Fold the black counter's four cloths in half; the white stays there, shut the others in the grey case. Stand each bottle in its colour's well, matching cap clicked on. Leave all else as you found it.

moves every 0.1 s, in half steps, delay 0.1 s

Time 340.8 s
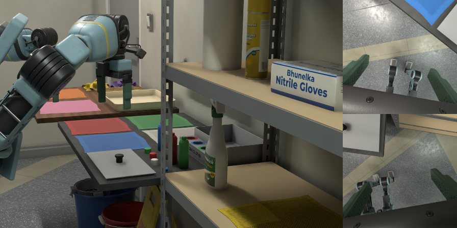C513 R460578621500600499566500425110e430544554 L390594719500600499566499425110e320564743

hold
B500501499
B501504498
B502508496
B503511493
B504515490
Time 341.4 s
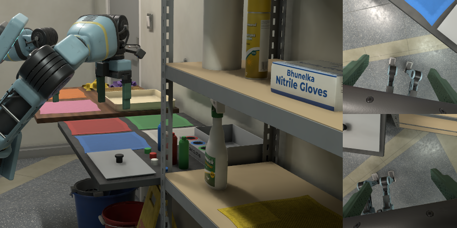C513 R459579622500600499565500424110e428544555 L390594720500600499566499425110e320564745

B505519488
B506522486
B506525485
B507528483
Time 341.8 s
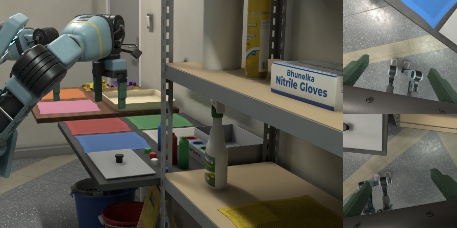C513 R456578625500600499562500422110e421544559 L390594725500600499563499422110e321564754

B508531481
B509533479
B509535478
B509536478
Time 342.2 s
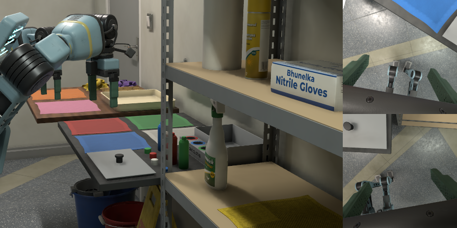C513 R450578629500600499558500418110e412544566 L390594733500600499558499419110e324564766

B510537477
B510538476
B511539476
B511539476
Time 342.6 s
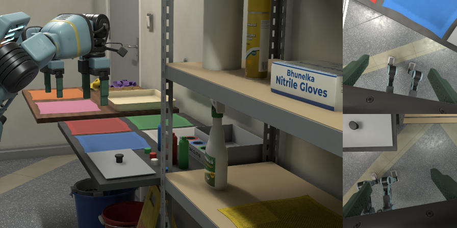C513 R444579634500600499552500414110e401544574 L391594743500600499552499415110e327564780

B510538476
B510537476
B510537477
B509536478
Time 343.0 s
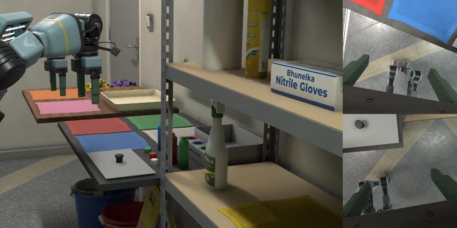C513 R437578640500600499546500411110e391544583 L393594752500600499546499411110e332564794

B508533480
B508531481
B508529482
B507527483
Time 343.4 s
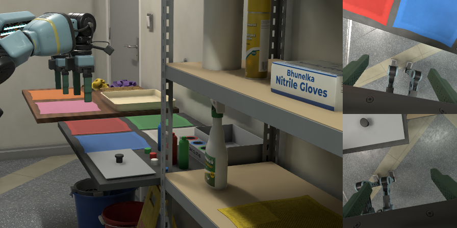C513 R433578646500600499540500408110e383544592 L395594760500600499541499409110e337564806

B506523485
B505520488
B504516490
B503513492
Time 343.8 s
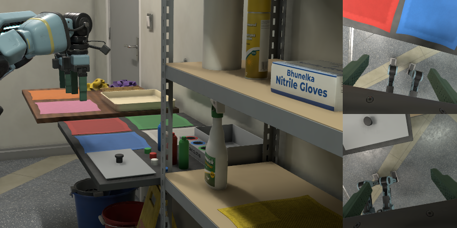C513 R430578650500600499536500407110e378544597 L397594766500600499537499407110e340564813

B502509494
B502506497
hold
hold
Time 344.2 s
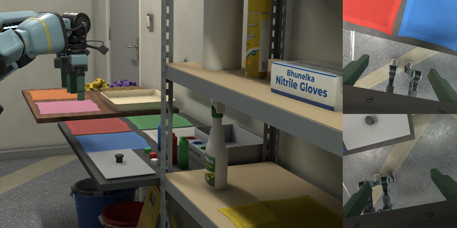C513 R428578652500600499535500406110e376544599 L398594768500600499535499406110e341564815

hold
hold
hold
hold
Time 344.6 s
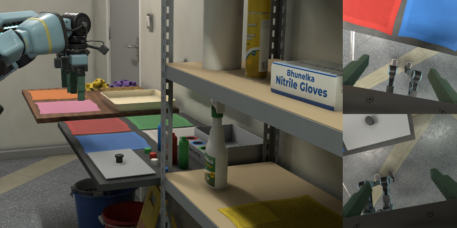C513 R429578652500600499535500406110e376544599 L398594768500600499535499406110e341564815

hold
R500498497500502500500
R498498494500506500500
R497496490499512498500
R493494485500516497500
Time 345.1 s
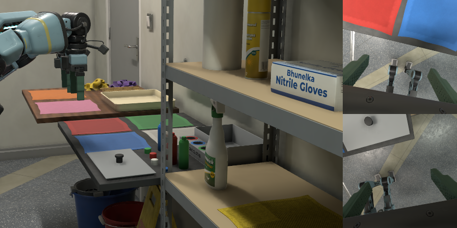C513 R428578651500600499530499405110e376544599 L398594768500600499535499406110e341564815

R492492481500518497500
R491492479499522496500
R491490476499526496500
R489490473501530494500
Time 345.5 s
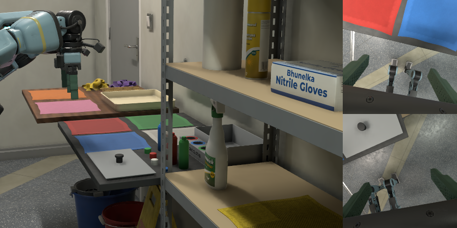C513 R426576646503600499515498401110e372544596 L398594768500600499535499406110e341564815

R487490467502534496500
R484490464502538496500
R483490463503540495500
R483490460503544495500
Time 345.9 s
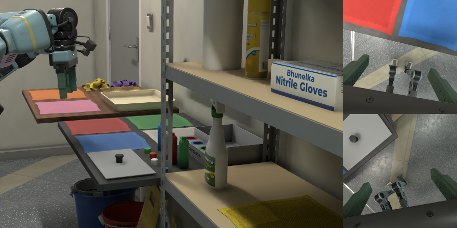C513 R423574639506600499487500401110e366545590 L398594768500600499535499406110e341564815

R481492457505548493500
R480496452508550494500
R480500452512550496500
R483506453516550498500
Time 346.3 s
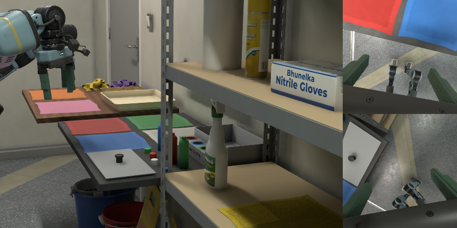C513 R419573629511599502452507412110e358549583 L398594768500600499535499406110e341564815

R487512454520548497500
R492520458526544497500
R500526464530540499500
R508532475532534502500
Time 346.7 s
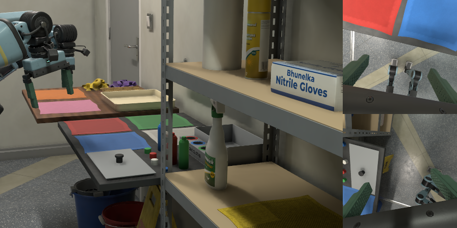C513 R417577620516597516427523436110e354562573 L398594768500600499535499406110e341564815

R514538489535526503500e503576462
R521542504538520503500e514586466
R526540520539516504500e530592473
R529538536541510506500e544592485
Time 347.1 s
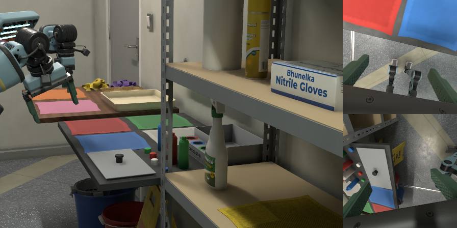C513 R421586621518590540417536458110e357580565 L398594768500600499535499406110e341564815

R530532553539504507500e553588496
R529524572536500507500e562582507
R527516586533498507500e570574521
R522508598530494509500e578564530 Le502500499
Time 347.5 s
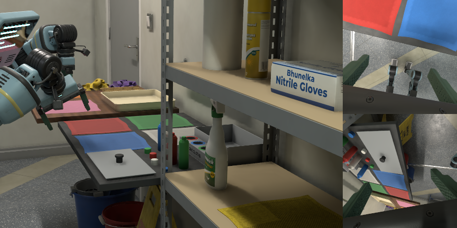C513 R427591635514576563414541469110e370598567 L398594768500600499535499406110e341564815

R515498606526490510500e581552540
R510490618523488510500e584536551
R505490619517488512500e583526559
R503490616510488513500e581512566
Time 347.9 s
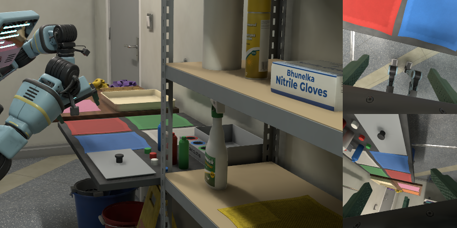C513 R430590659503566575413539469110e388606577 L398594768500600499535499406110e341564815

R500494612502490512500e579500573
R501502610494490512500e572490578
R502510606489492512500e565482581
R503518600482496509500e556474580
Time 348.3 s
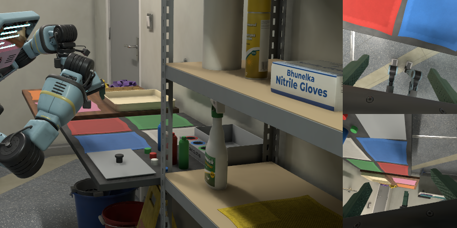C513 R430590683491568573413530462110e404604594 L398594768500600499535499406110e341564815

R502524593478498507500e549468581
R503528587474500506500e542462582
R504528579470502501500e534458581
R503530572468504498500e526456577
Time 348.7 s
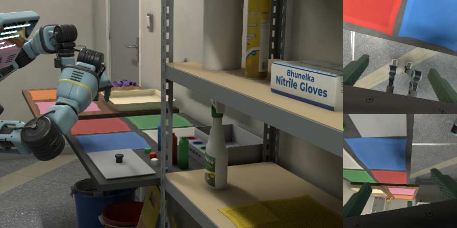C513 R431596702488581558412518456110e414597612 L398594768500600499535499406110e341564815

R504528563469506497500e520456576
R505526555469508494500e513456571
R505522547470508491500e508456568
R504518540471508490500e500456561
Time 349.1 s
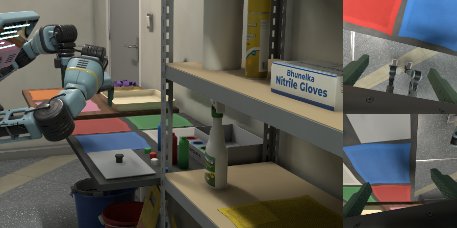C513 R432602714494592538410512457110e417587628 L398594768500600499535499406110e341564815

R505516535474508487500e498460555
R505512529476508486500e496462552
R506512523479510486500e494468543
R506502521482510487500e491466540
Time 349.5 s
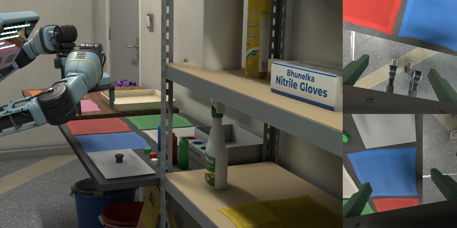C513 R433605721505598521409513461110e416579639 L398594768500600499535499406110e341564815

R506504513483508488500e492474535
R506502511487506490500e492478529
R505502509490504490500e493484521
R505500506491504492500e495486522
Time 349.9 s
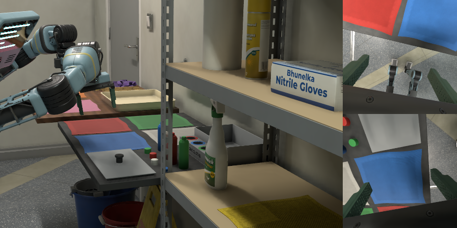C513 R434605723513599509408516464110e414574645 L398594768500600499535499406110e341564815

R504500505493504495500e496490514
hold
hold
hold
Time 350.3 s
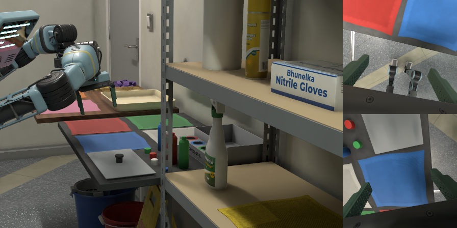C513 R435605724516599506408517465110e414573647 L398594768500600499535499406110e341564815

hold
L500500500500498500500
L500500500500496500500
L502500499500492500500
L503500500500490500500
L503502500500486500500
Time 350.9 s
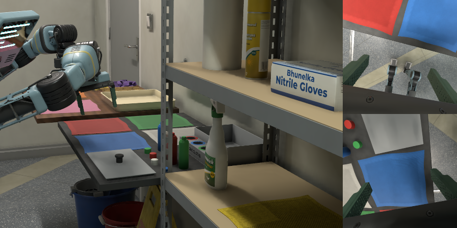C513 R435605724516599506408517465110e414573647 L398594768500600499539499408110e341564815

L503502500500482500500
L503502500502480499500
L503502500500478497500e503504500
L503502500499474498500
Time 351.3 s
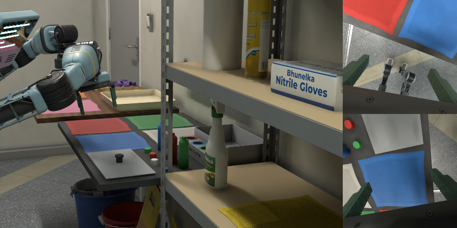C513 R435605724516599506408517465110e414573647 L399594768501600500551499414110e341564815

L504502502500470500500
L506502501502468499500
L504502499500466497500e504504499
L506504501499464498500
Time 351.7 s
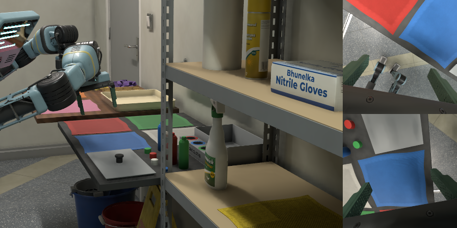C513 R435605724516599506408517465110e414573647 L399595768502600500569499428110e342564815

L507504502499460498500
L507504499499458498500e504504499
L507504499500456497500
L507504499499454498500
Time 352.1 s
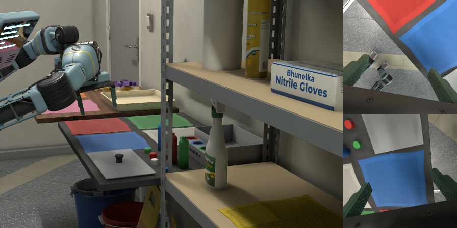C513 R435605724516599506408517465110e414573647 L401596768503600500588498452110e342565815

L506504501499450498500e504504499
L507504502499448498500
L508506501500448497500
L510504500499446496500e504504499
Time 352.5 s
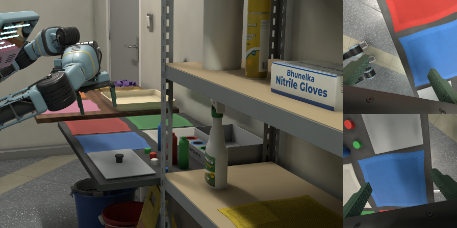C513 R435605724516599506408517465110e414573647 L402597768504600500599496487110e343565814

L508504501498444497500e507508499
L508504501498442497500
L508504501498440497500
L508504501498440497500e506504498
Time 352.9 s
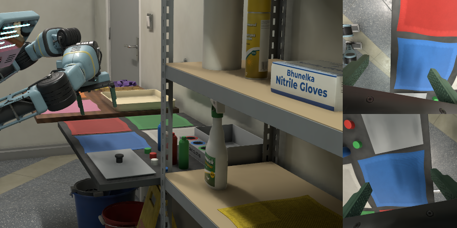C513 R435605724516599506408517465110e414573647 L404598768506600501595494529110e343566814

L510506500498438497500
L510506500498438497500
L508506501498438497500e504506499
L508504501496438495500
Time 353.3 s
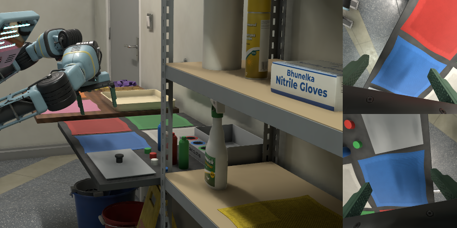C513 R435605724516599506408517465110e414573647 L406599768507600502572494569110e345567814

L510506500496436495500
L510504500496436495500e503506500
L508506501496436495500e507508499
L510506503495436497500
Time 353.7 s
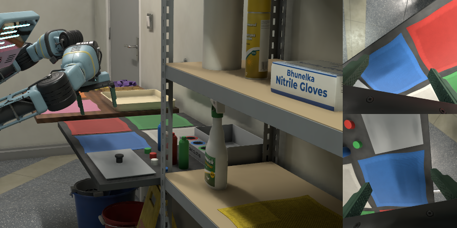C513 R435605724516599506408517465110e414573647 L408600768509600502533495594110e346568813

L508504501495436497500
L508506501496438495500e504506499
L510506500496438495500
L510506500493438495500
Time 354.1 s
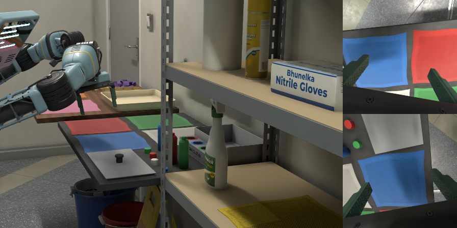C513 R435605724516599506408517465110e414573647 L410601769510599503486498599110e346568813

L508504501493440495500e503506500
L508504501495442494500
L508506501496442495500
L508504501495444497500
